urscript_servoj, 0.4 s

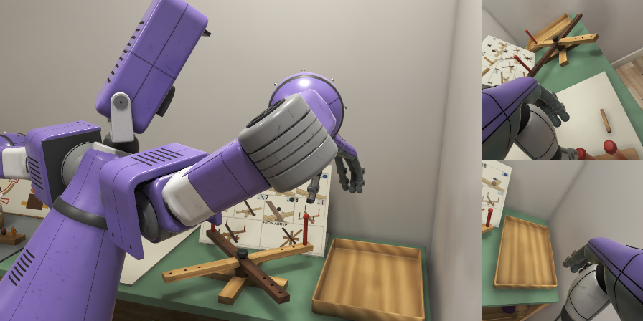R joints 30 119 18 130 99 -62 50, 404 -267 380, 0 0 -100, 100 0 0, 96, tips 15 -12 123, 21 106 124, 4 106 125, -13 107 122. L joints 118 132 -101 103 124 -75 -82, 174 519 157, 1 -1 -100, -69 72 -1, 39, tips 15 -20 124, 23 -73 126, 7 -74 126, -10 -40 66. Torso joints 443. Base. Camera -340 -862 699, 62 74 -26, 76 -65 0
servoj([0.5279, 2.0693, 0.3176, 2.2751, 1.7344, -1.0883, 0.8768]) # right
rq_move(0) # right
set_thumb([0.015, -0.012, 0.123]) # right
set_index([0.021, 0.106, 0.124]) # right
set_middle([0.004, 0.106, 0.125]) # right
set_ring([-0.013, 0.107, 0.122]) # right
servoj([2.0589, 2.3020, -1.7586, 1.7965, 2.1561, -1.3019, -1.4374]) # left
rq_move(152) # left
set_thumb([0.015, -0.020, 0.124]) # left
set_index([0.023, -0.073, 0.126]) # left
set_middle([0.007, -0.074, 0.126]) # left
set_ring([-0.010, -0.040, 0.066]) # left
set_torso([0.443])
set_base([0.000, 0.000, 0.0000])

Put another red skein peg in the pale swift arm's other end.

servoj([0.5287, 2.0699, 0.3180, 2.2749, 1.7349, -1.0889, 0.8767]) # right
servoj([2.0644, 2.3039, -1.7907, 1.7450, 2.1500, -1.3088, -1.4961]) # left
set_thumb([0.015, -0.019, 0.124]) # left
set_ring([-0.010, -0.041, 0.065]) # left
set_base([0.000, 0.000, -0.0001])
